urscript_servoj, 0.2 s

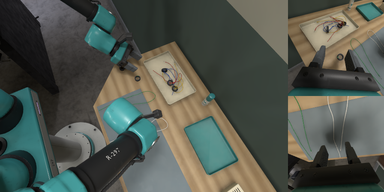R joints 3 29 112 148 -39 22, 536 -211 84, 8 1 -100, -1 -100 -1, 50. L joints -5 42 101 99 19 42, 673 45 82, 59 -60 -55, -69 -72 4, 56. Camera 528 -335 686, 16 34 -93, 89 -45 -1
servoj([0.0451, 0.4984, 1.9489, 2.5814, -0.6777, 0.3884]) # right
rq_move(120) # right
servoj([-0.0869, 0.7327, 1.7560, 1.7363, 0.3296, 0.7352]) # left
rq_move(102) # left

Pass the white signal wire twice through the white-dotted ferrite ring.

servoj([0.0449, 0.4985, 1.9488, 2.5804, -0.6780, 0.3895]) # right
servoj([-0.0072, 0.6604, 1.9168, 2.0786, 0.3503, 0.3663]) # left
